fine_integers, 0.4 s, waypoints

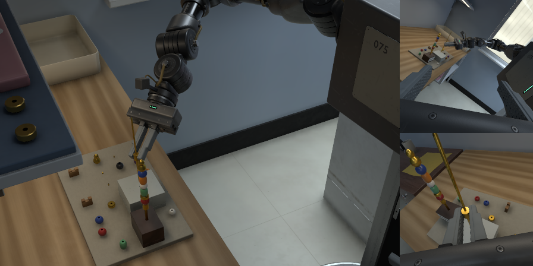R 535 -324 150, 74 48 -48, 53 -85 -2, 11. L 351 246 335, 12 -99 -12, -93 -15 34, 110. Camera 915 523 972, -41 -65 -64, -84 54 0
53452,-32390,15033,-23766,-6626,-14027,1135,35140,24580,33530,15251,-9422,9923,11000

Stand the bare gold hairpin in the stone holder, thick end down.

53262,-32154,14707,-23716,-6827,-14111,0,35177,24531,33532,15255,-9416,9926,11000
